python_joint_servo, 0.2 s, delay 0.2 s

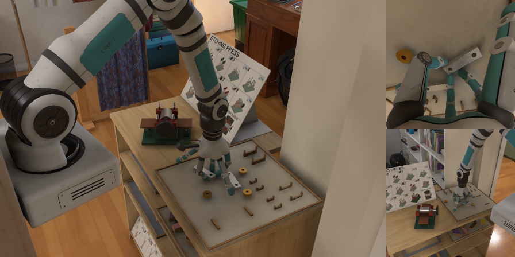R joints -1 51 109 1 20 -6, 535 7 25, 0 0 -100, 99 11 0, 31, tips 0 -24 145, 112 -36 130, 14 20 145, -13 18 145, -112 -36 130. Torso joints 742. Base. Camera -127 -704 842, 53 64 -55, 77 -64 -1
arm.servo_j([-0.012, 0.883, 1.906, 0.011, 0.352, -0.109])
arm.gripper.move(0.031)
arm.move_thumb(0.000, -0.024, 0.145)
arm.move_index(0.112, -0.036, 0.130)
arm.move_middle(0.014, 0.020, 0.145)
arm.move_ring(-0.013, 0.018, 0.145)
arm.move_little(-0.112, -0.036, 0.130)
torso.move(0.742)
base.move(0.000, 0.000, 0.000)

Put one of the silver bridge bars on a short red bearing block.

arm.servo_j([-0.011, 0.882, 1.906, 0.012, 0.351, -0.110])
arm.gripper.move(0.036)
arm.move_thumb(0.000, -0.027, 0.146)
arm.move_index(0.113, -0.036, 0.129)
arm.move_middle(0.015, 0.021, 0.147)
arm.move_ring(-0.016, 0.021, 0.147)
arm.move_little(-0.112, -0.036, 0.129)
